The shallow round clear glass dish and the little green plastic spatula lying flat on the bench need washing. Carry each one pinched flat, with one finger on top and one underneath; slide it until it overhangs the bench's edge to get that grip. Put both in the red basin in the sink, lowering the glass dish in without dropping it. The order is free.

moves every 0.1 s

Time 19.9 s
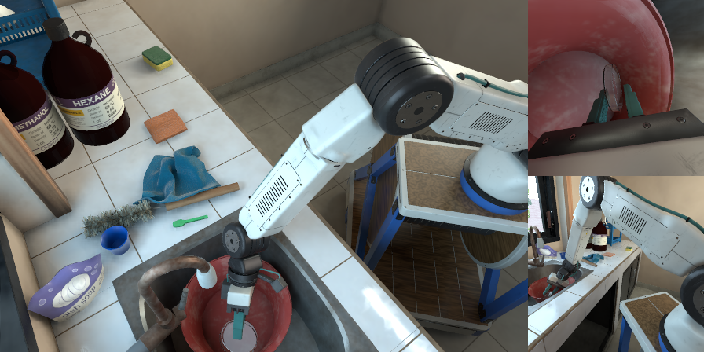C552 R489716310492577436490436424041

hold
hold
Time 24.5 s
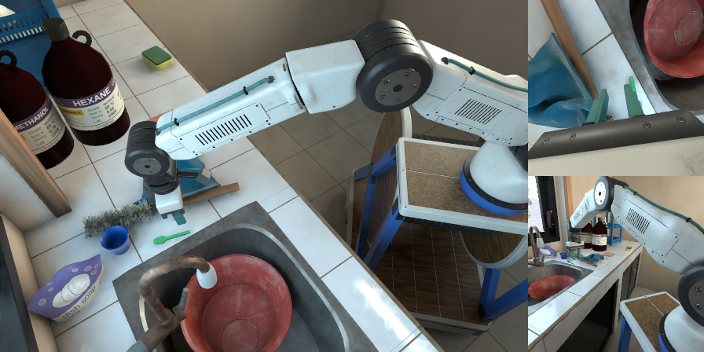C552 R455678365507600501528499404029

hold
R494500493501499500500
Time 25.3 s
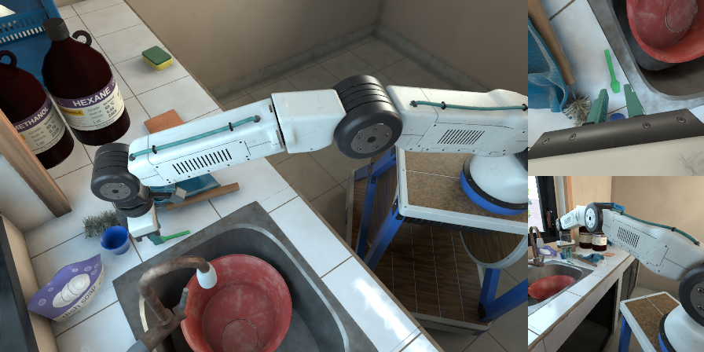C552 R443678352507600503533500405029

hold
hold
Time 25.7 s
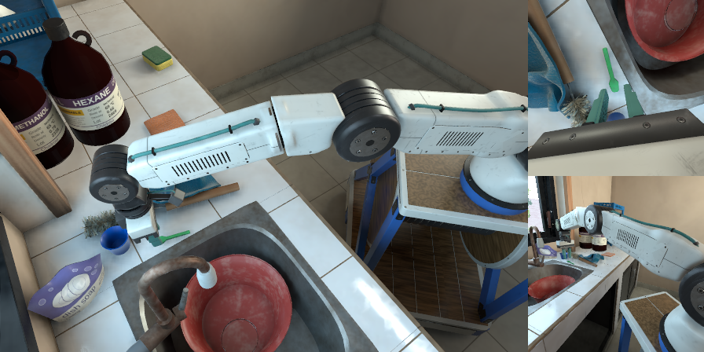C552 R443678352507600502533500406029

hold
hold
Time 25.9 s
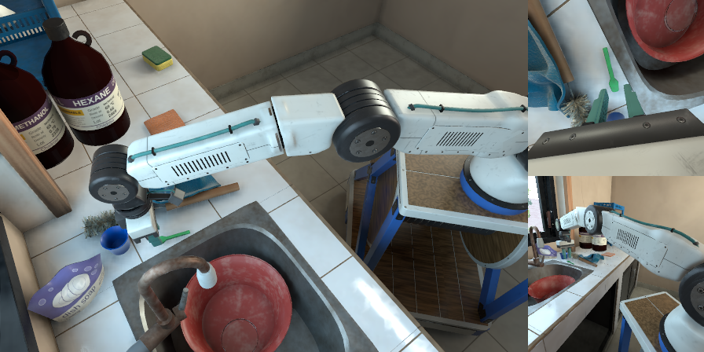C552 R443678352507600503533500406029

R504507503
R506513506
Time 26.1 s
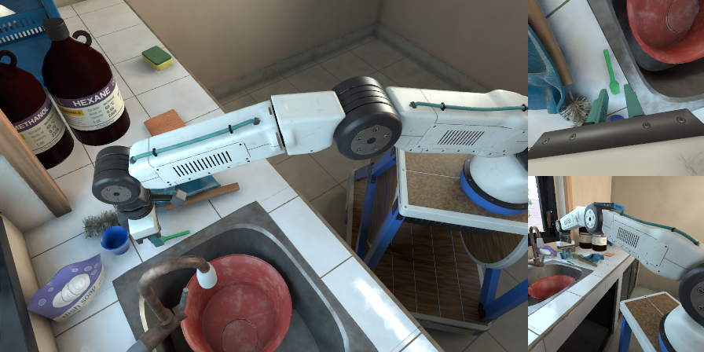C552 R444680353507600503533500406029

R505514505
R502513502
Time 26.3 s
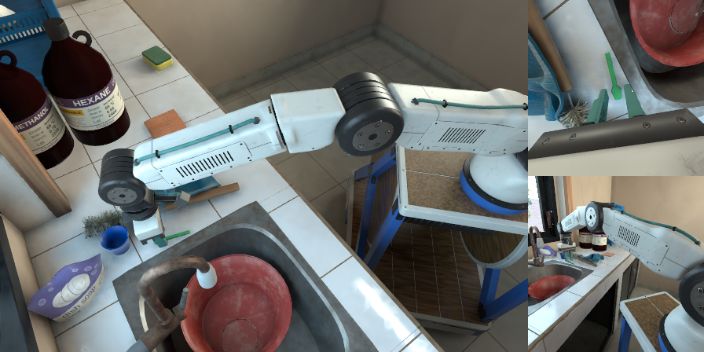C552 R445683353507600503533500406029

R501509501
hold
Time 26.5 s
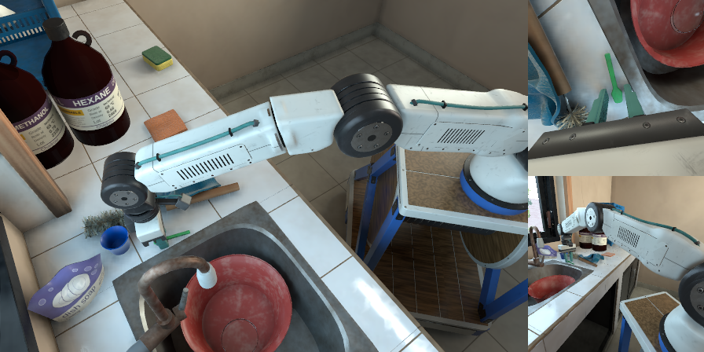C552 R445685354507600503533500406029

hold
R500499500500500501487
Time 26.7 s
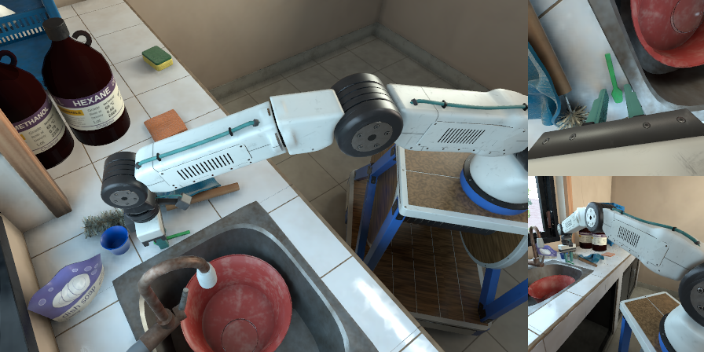C552 R445685354507600503533500406029

hold
hold
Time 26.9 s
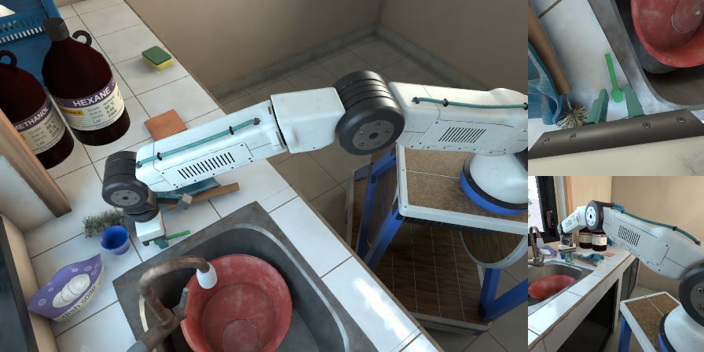C552 R445685354506600503533500406029

hold
hold
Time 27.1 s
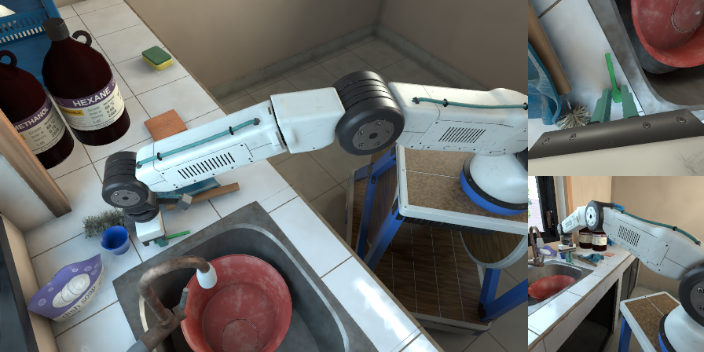C552 R445685354506600503533500406019

hold
hold
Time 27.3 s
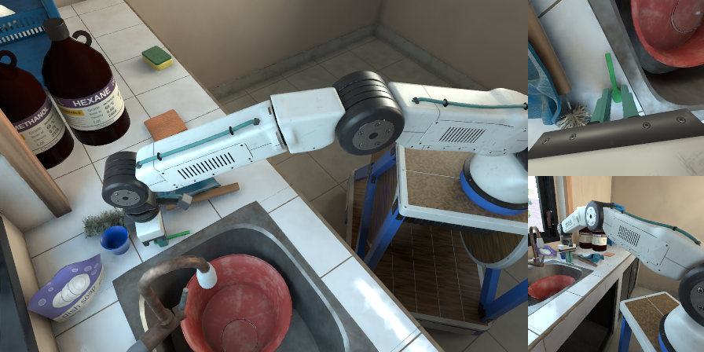C552 R445685354506600503533500406019

hold
R507501504500499500506
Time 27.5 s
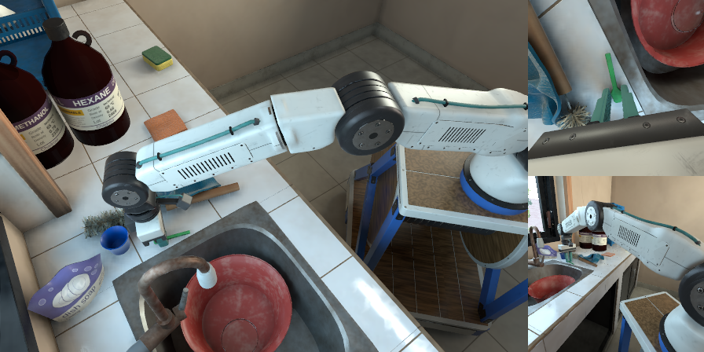C552 R445685354506600503534500406019

R514501508500498500500
R522501514499497500500
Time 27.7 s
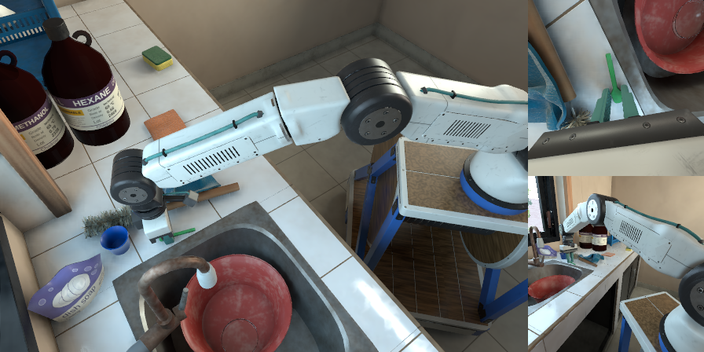C552 R449685356506600502535500406019

R529500517499496500500
R534500520500495501500
